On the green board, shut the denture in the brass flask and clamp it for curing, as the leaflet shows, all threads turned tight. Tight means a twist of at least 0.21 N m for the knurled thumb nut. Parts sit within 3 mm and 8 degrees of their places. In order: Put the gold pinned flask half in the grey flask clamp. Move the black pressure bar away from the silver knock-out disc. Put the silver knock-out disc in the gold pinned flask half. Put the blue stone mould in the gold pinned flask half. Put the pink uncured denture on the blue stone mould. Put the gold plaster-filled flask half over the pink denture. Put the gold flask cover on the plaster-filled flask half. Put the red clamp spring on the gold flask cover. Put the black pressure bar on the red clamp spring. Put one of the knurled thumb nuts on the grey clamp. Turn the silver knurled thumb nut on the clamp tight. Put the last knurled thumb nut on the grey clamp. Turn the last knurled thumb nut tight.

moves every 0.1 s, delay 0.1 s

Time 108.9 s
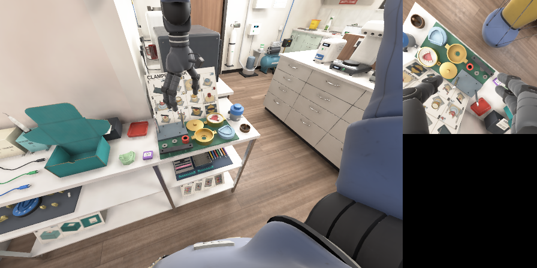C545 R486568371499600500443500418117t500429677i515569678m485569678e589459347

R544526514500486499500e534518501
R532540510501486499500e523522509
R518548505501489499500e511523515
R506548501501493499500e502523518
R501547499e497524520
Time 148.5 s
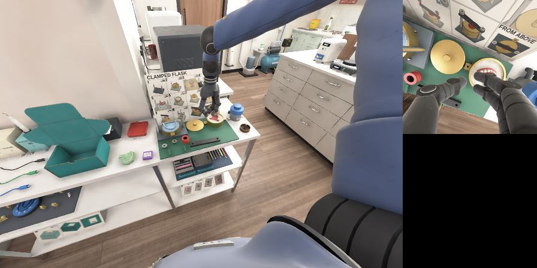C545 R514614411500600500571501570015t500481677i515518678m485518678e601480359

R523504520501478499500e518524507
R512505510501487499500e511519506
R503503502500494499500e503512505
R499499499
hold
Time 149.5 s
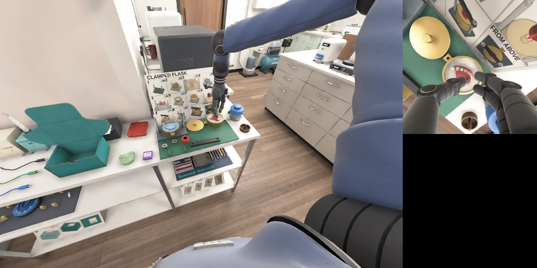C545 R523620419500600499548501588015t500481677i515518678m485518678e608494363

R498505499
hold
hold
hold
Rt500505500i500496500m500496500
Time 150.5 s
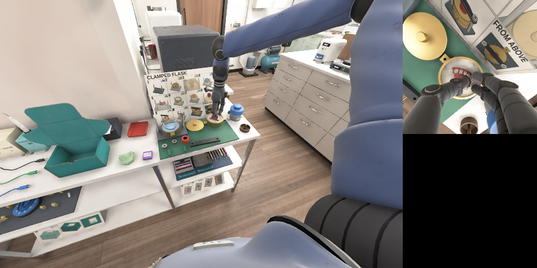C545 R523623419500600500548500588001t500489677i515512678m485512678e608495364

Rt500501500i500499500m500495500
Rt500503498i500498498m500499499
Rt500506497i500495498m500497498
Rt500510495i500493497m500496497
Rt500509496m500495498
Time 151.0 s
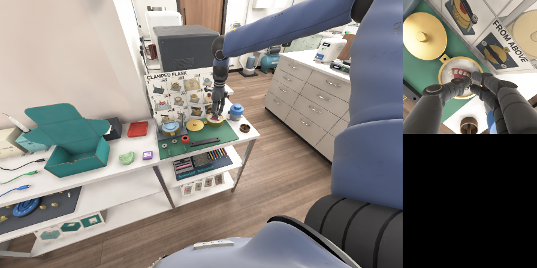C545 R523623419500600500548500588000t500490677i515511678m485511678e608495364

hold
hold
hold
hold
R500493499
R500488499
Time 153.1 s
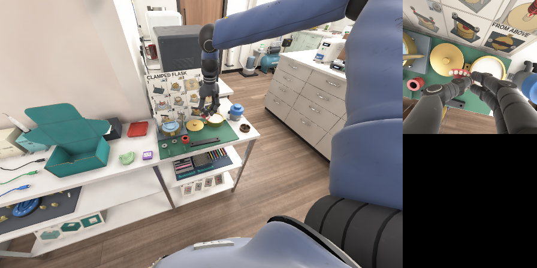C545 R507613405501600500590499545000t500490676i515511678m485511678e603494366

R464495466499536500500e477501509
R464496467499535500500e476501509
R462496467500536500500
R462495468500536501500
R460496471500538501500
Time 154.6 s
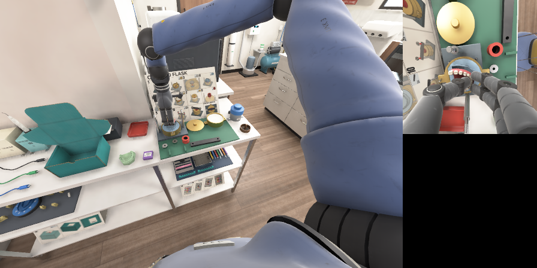C545 R457614388500600499511499401000t500490676i515511678m485511678e560495376

hold
R498504498501500500500
R498509498502501500500
R498510498
R499507499
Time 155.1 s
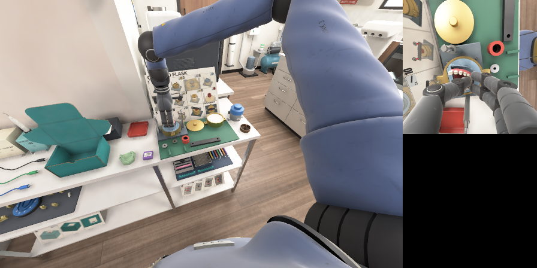C545 R457616388500600500510500401000t500490676i515511678m485511678e560496377

R500503499
R500500499
Rt500507497m500494497
hold
Rt500505498i500495498m500496498
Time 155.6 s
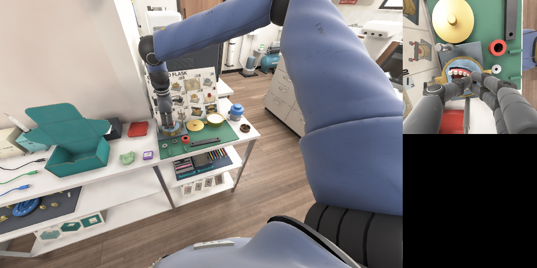C545 R456618388500600501510501401000t500490676i515511678m485511677e559498377

Rt500502500i500498500m500499500
Rt500499500i500501500m500501500
Rt500498500i500502500m500503500
Rt500497499i500504500m500504500
Rt500496499i500505500m500505500
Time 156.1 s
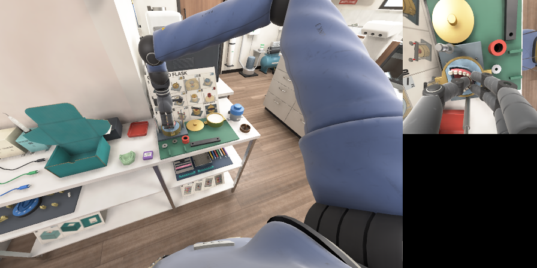C545 R456618388500600501510501401001t500488677i515511677m485512677e559498377

Rt500493500i500508501m500507501
Ri500509501m500508501
Ri500508501m500507501
Ri500507501m500506501
Rm500502501
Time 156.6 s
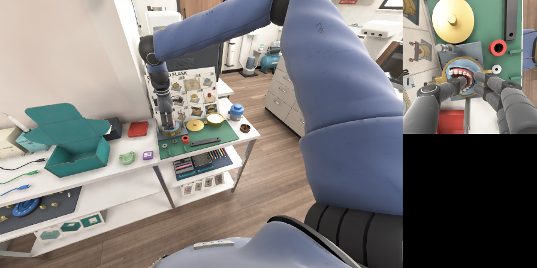C545 R456618388500600501510501401015t500481677i515518677m485519678e560498377

Ri500501501m500497500
Ri500496500m500496500
hold
Rm500498500
R499497499i500498500
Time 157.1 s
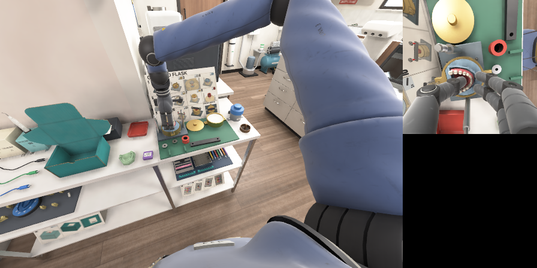C545 R457619388500600501510501401016t500481677i515519678m485519678e560498377

R499491499
R501483500499500500500
R510480502
R519481505e518490494
R521489506
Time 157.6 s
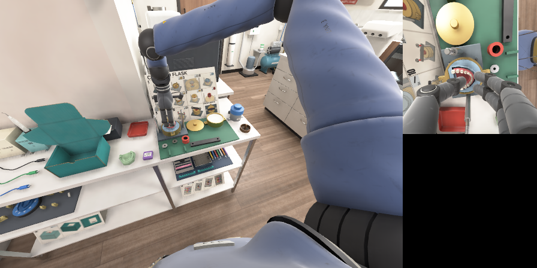C545 R460612389500600500510500401014t500481677i515518678m485518678e565494375

R518497505
R510502502499500499500
hold
hold
hold
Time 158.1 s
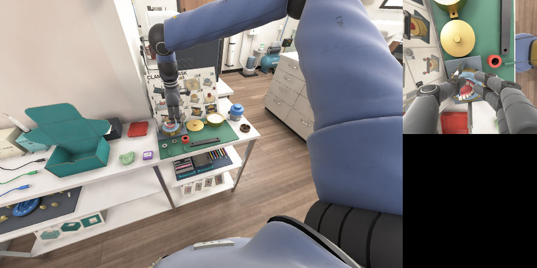C545 R466611391500600499510499401014t500481677i515518678m485518678e569494374

hold
hold
R500499499
R500499499
hold
hold
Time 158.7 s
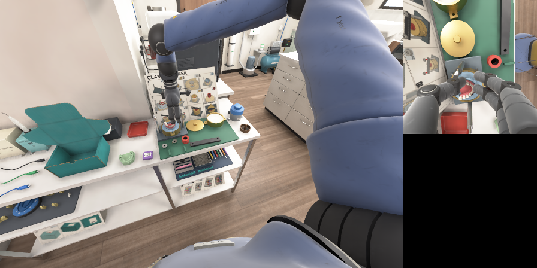C545 R466611391500600499510499401014t500481677i515518678m485518678e569493375

Rt500496501i500504501m500503501
Rt500481506i500521506m500521506
Rt500458507i500545506m500545506
Rt500437500i500551503m500551503
Rt500446494i500547496m500547496
Rt500468493i500533493m500533493
Rt500486495i500522494m500522494
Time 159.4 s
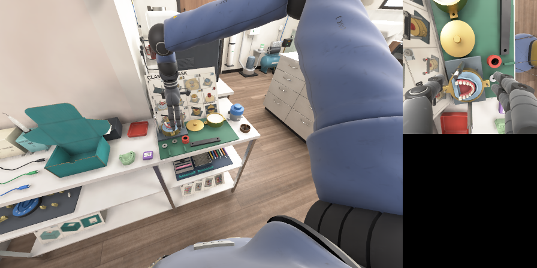C545 R466611391500600499510499401135t500416679i515574683m485574683e569493375

Rt500494498
Rt500495499
hold
R500496499501499500500t500510500i500491500m500491500
R501491499501498500500t500514500i500488500m500488500
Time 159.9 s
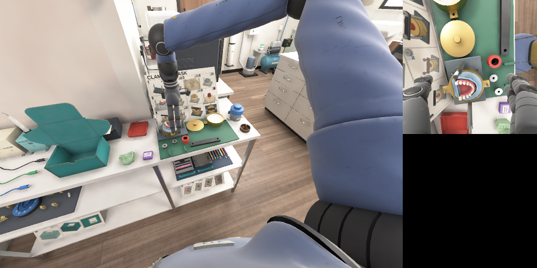C545 R466611391500600499510499401152t500406676i515590678m485590678e569493374

R509492502500494500500i500488500m500488500
R522498508500489500500t500509499i500489499m500489499
R536504514500484500500t500507500i500491500m500491500e530502496
R546507519500479500500t500507500i500496500m500496500e537503494
R552508522500477500500t500499500e541503492
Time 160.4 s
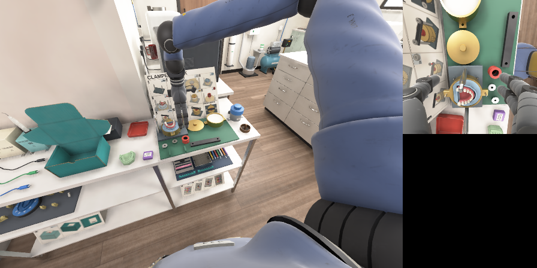C545 R478611396500600500530500405124t500425677i515572678m485571678e582492372

R554509522501476500500t500499501i500496501m500496501e541505491
R553509522501476500500t500501500i500498500m500498500e540506490
R553509521501476499500t500501500i500501500m500501500e537506490
R551508521501477499500t500504500i500499500m500499500e534506490
R546507519500479499500t500503500i500500499m500500499e530507491
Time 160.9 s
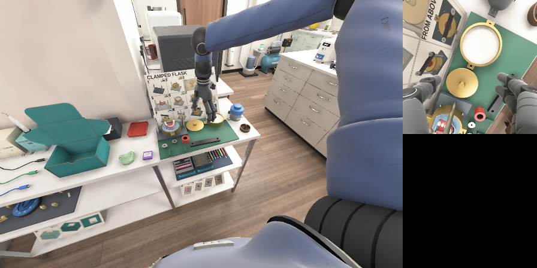C545 R504615407500600500566500425121t500426677i515570679m485570679e600494367

R535507514500483500500i500498500m500498500e522506493
R520507507501489500500t500505500i500496500m500496500
R508504502501495499500t500500499i500501500m500501500
Ri500501500m500501500
R499499499t500498500
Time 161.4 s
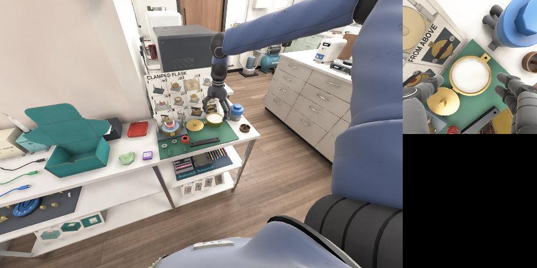C545 R520620414499600500583501445114t500431677i515568678m485568678e610496363

hold
hold
R499503499
R499508499
R499514499
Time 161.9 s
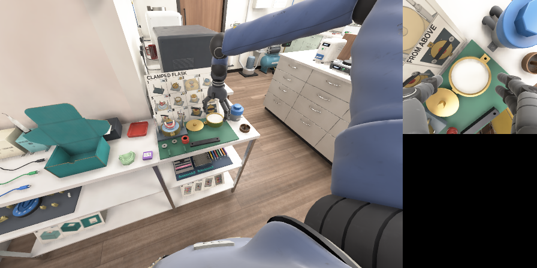C545 R520622414500600500583500445118t500429677i515569678m485569678e609497364

R499516499e502519507
R500513499e504521507
R500508499e505519506
R499503498e502512504
hold
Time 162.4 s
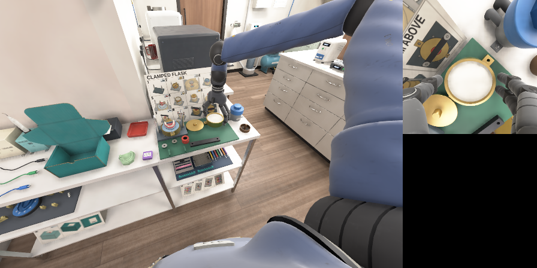C545 R520629414500600500583500445118t500429677i515569678m485569678e611505367

hold
hold
R500499499t500505500i500496500m500496500
Rt500506500
Ri500496500m500496500
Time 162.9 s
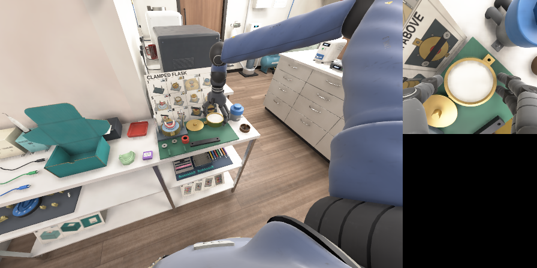C545 R520628414500600500583500445112t500432677i515567678m485567678e611505367

Ri500495500m500495500
hold
Rt500501500i500495500m500495500
Rt500502500i500495500m500495500
Rt500503500i500495500m500495500
Rt500504500i500501500m500501500
Rt500503500i500497500m500497500
Rt500511500i500491500m500490500
Rt500519500i500483500m500483500
Rt500521500i500481500m500481500
Rt500523499i500480499m500480499
hold
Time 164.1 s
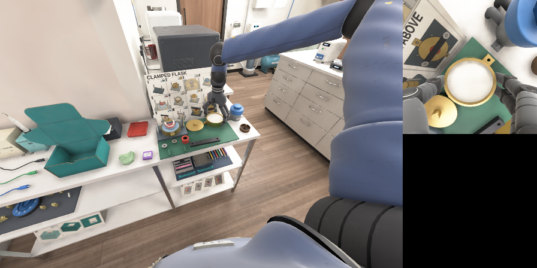C545 R520628414500600500583500445099t500438677i515560678m485560678e611505367

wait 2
R499492499
R499482499
R499465499
R498449498500502499500
R492441496500512499500e495475491
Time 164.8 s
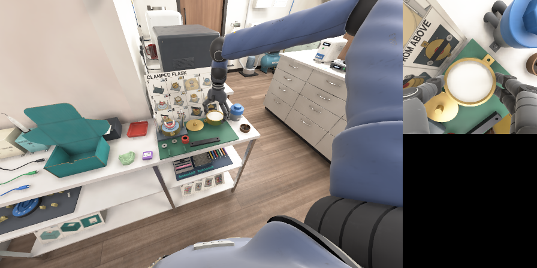C545 R520622414500600500583500445099t500438677i515559678m485559678e612502365

R483442494500523500500e487473493
R466454489500529500500e472467496
R451466484499532499500e459472503
R444476480499532499500e457484508
R441480480500531500500e454479504
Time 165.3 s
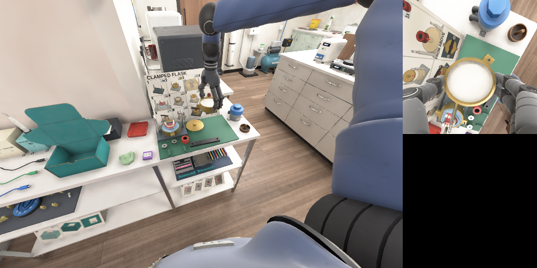C545 R507597410501600500554500416099t500438677i515559678m485559678e601486362

R442481479501531500500e454480503
R442480478500531500500e455488506
R443482479500530501500e453485501
R443484480500531501500e452484498
R445489480500532501500e456496503
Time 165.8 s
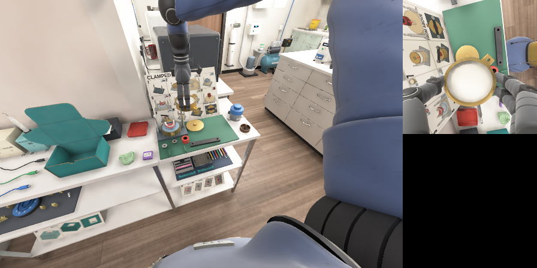C545 R476589400501600500498500400099t500438677i515559678m485559678e576476363

R452499482500531501500e462509510
R469518489500527500500e475520515
R485536494500522501500e487528519
R496545497500512501500e495531519
R500544498e497529516
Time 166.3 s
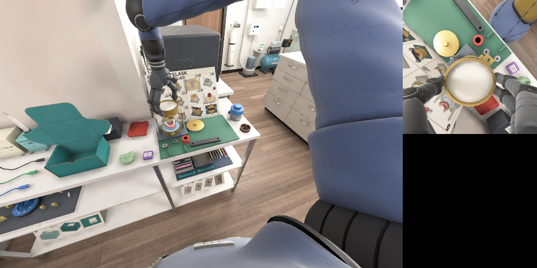C545 R456598393501600499445500416099t500438677i515559678m485559678e558484370

R500535498e498524512
R500522498e499516508
R500509498e500508505
Re501504502
hold
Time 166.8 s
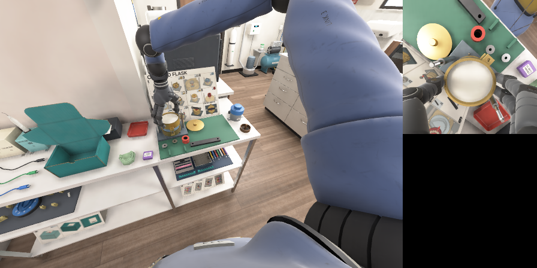C545 R456612392501600499445500417099t500438677i515559678m485559678e557490374

hold
R499499499
R500502498500501501500
R500503498
R500503498501500500500
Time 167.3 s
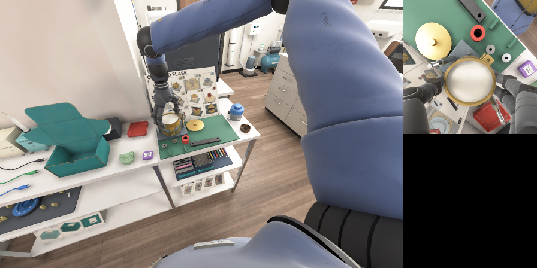C545 R456613392500600499444499417099t500438677i515559678m485559678e559492374

hold
hold
hold
R500500499
R500503499
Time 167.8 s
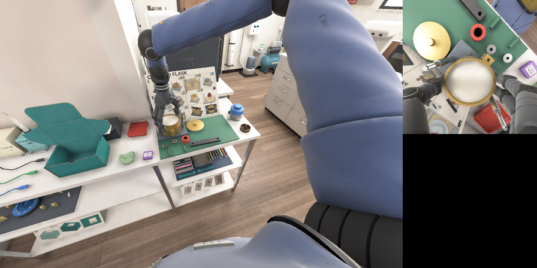C545 R456615392500600500444500417099t500438677i515559678m485559678e558492375

R499504499
R499503499
hold
hold
hold
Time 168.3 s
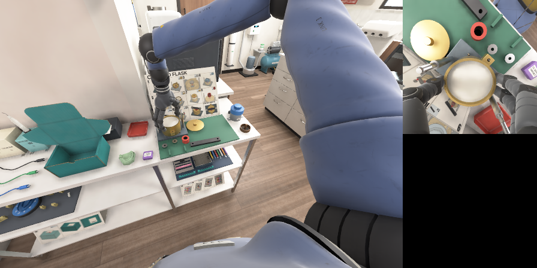C545 R456617392500600500444500417099t500438677i515559678m485559678e557494375

R500500499t500512500i500491500m500491500
Rt500500501i500500501m500500501
Rt500498500i500501500m500501500
Rt500497500i500503500m500502500
Rt500497500i500503500m500503500
Rt500493500i500508500m500508500
Rm500509500
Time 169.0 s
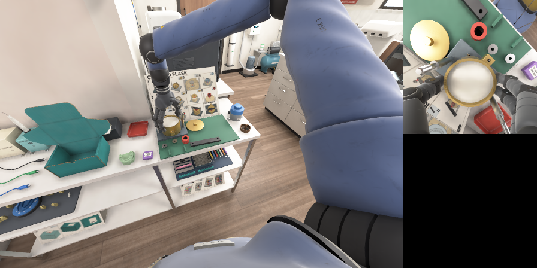C545 R456618392500600500444500417109t500433677i515564678m485564678e558494376

Rm500506500
Rm500502500
hold
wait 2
R499496498
R499493498
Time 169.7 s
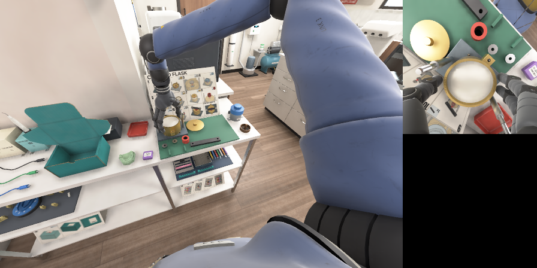C545 R456617392500600500444500417119t500428677i515569678m485570678e558494376

R499488499
R500483499t500501500e501491496
R500485499
R499492498
R499498499
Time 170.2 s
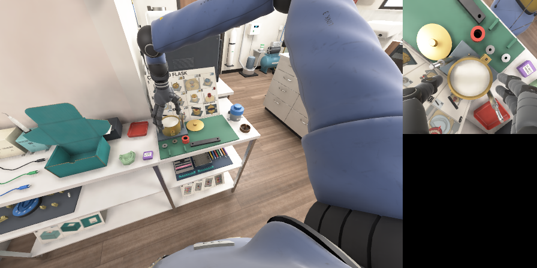C545 R456612392500600500444500417118t500429677i515569678m485570678e558490374

hold
hold
R501493499t500508500i500492500m500492500
R505486500t500511500i500488500m500489500
R517481505500499500500t500510500i500488500m500489500
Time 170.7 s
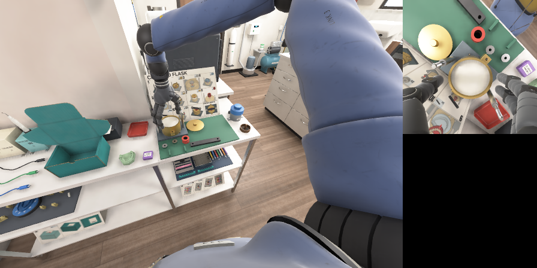C545 R457609392500600500444500417106t500435677i515563678m485564678e560489373

R532480511500498500500t500507500i500488500m500489500e530491493
R544477516499498500500i500488500m500488500e540489490
R548474517499498500500t500504500i500488497m500488500e542490488
R548478516500497499500t500506499i500488491m500488494e540493488
R544485515500497499500t500508500i500488486m500488488e535497490
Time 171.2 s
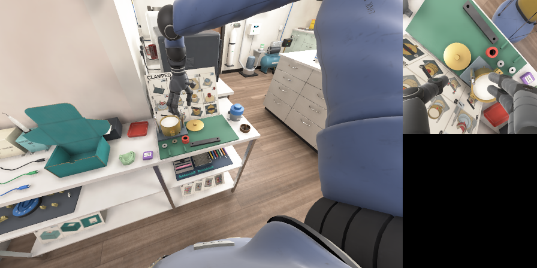C545 R477598400499600500447499415083t500443677i515547677m485549678e576484369

R532505511500498499500t500509499i500488485m500487483e524506498
R519525506500498499500t500512491i500489490m500489487e512515506
R507539502t500512487i500490495m500490493e502522512
R501544500t500512484i500491499m500490498e498525514
R499546499t500510489i500495499m500494499e496528515
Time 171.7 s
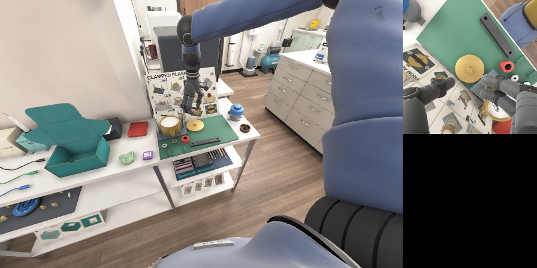C545 R489612405500600499451499413044t500461665i515528660m485529660e587491370

R499543498t500508494i500495500m500495500e497526513
R500534498t500506498m500496500e498521510
R500522498t500505500m500497500
R499510498t500505500
hold
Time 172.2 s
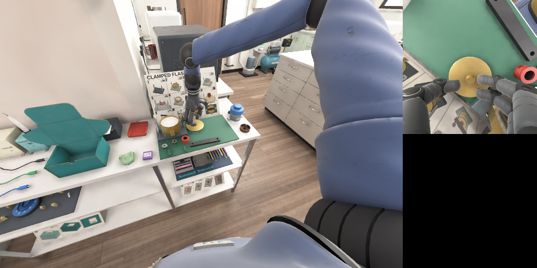C545 R489628404500600499451499413029t500472658i515523660m485523660e585499374

Rt500504499i500498499m500499499
Rt500503500i500499500m500499500
Rt500501500m500498500
Rt500502499i500498499m500497499
R500502499t500501500i500501500m500501500
R500508499
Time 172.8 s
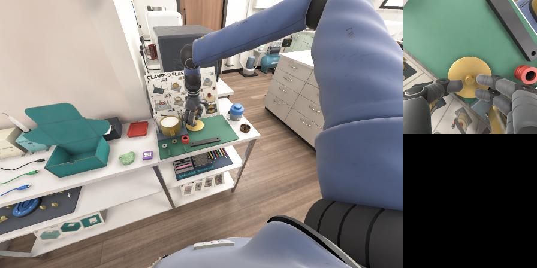C545 R489628405500600499451500413022t500476658i515521659m485521659e585500374

R499512499t500500501m500502501
R499512499
R499508499
R499503498
hold
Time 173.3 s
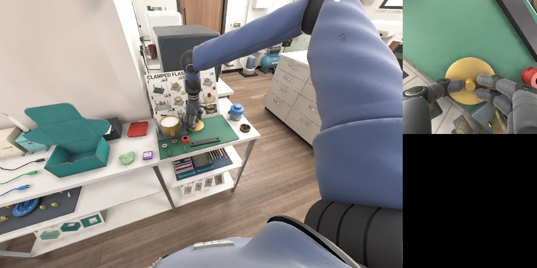C545 R489634404500600499451499413024t500476659i515523660m485523660e585503376

R500498499
hold
Rt500505500i500495500m500495500
hold
Rt500505500m500495500
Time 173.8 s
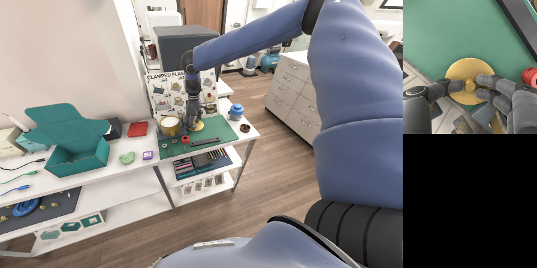C545 R489634405500600499451499413020t500478659i515521660m485521660e585503376

Rt500499500i500495500m500495500
Rt500498500i500495500m500495500
Rm500495500
Ri500495500m500495500
Rt500503499i500499500m500498499
Rt500508497i500496498m500495497
Rt500511494i500493495m500492494
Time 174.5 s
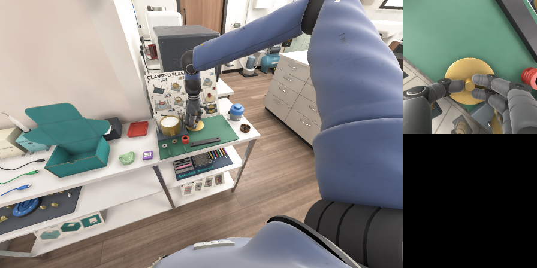C545 R489634405500600499451500413011t500480658i515514660m485514661e585503376

Rt500512494i500491495m500491494
Rt500512494i500490495m500489494
Rt500510495m500490495
R499498499501500500500t500508496i500492496m500491496
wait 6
R498492499500500500500
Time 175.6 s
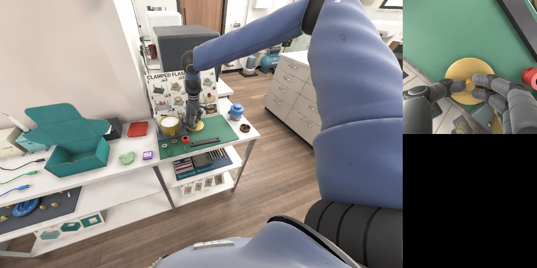C545 R489634405500600500451500413010t500481658i515514660m485514661e585503376

R498483499e501493497
R499467499499500500500t500509496i500491495m500491495e504483492
R500451499t500510496i500490495m500490494e506476488
R500441499499500500500t500511495i500489494m500489493e507473486
R499438499499500501500t500511494m500488493e506472485
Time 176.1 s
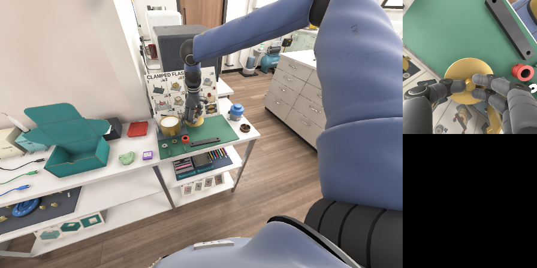C545 R489621404499600499451499413010t500481658i515514660m485513661e587496372

R499440499e504473485
R497445499499500500500e500476486
R488461495498499500500e490483493
R475477490e480490500
R459489485499498500500e467495506
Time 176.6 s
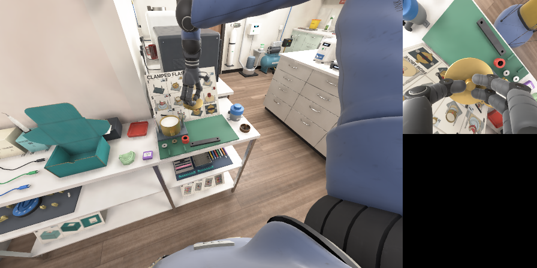C545 R486593403497600497452496413009t500481658i515513661m485513661e585482365

R448495481499497500500e458499508
R444498478499497500500e455500508
R448500479499498501500e458502507
R461507484499498501500
R477518490499498501500
